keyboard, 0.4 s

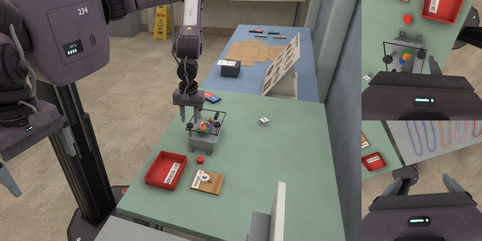R -281 352 358, 0 100 0, -53 0 -85, 110. L 6 577 827, 0 100 0, -97 0 24, 38. Base. Camera 711, -3 58 82, 100 5 0

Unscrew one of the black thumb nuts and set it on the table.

L> d1 f14
